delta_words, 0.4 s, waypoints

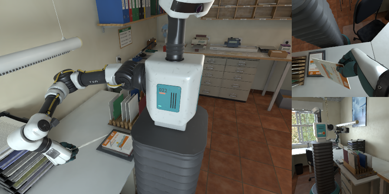R -346 565 510, 6 63 77, 64 57 -52, 0, tips 16 42 123, 19 55 126, 3 51 124, -12 48 120, -27 54 109. Base. Camera 864, -2 51 86, 100 4 0

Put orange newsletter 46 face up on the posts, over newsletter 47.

R left 4 down 44 away 59 tipaway 17 cw 18 tipleft 1t499531484i500479489m502491495r501499499l500500500 B500500500
